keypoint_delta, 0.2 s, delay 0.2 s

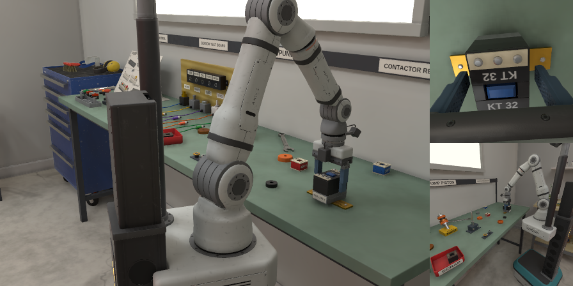R 337 512 1223, 0 100 0, 57 -1 -82, 82. Camera 567, 0 30 95, 100 1 0

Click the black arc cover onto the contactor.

R500457501
